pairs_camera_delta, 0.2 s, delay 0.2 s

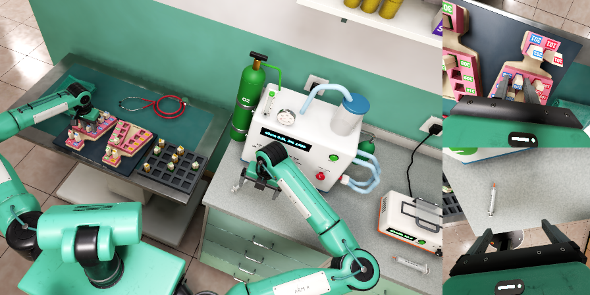R 126 145 1139, -11 58 81, 93 36 -13, 110. L -575 -84 1449, -11 58 80, -95 -29 8, 33. Camera 1248, 11 -58 -81

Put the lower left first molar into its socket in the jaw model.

R: position x=+0 y=+0 z=-1 rotation rx=+0.1 ry=+0.0 rz=+0.0 | L: position x=+2 y=-8 z=-11 rotation rx=+0.0 ry=+0.2 rz=-0.1
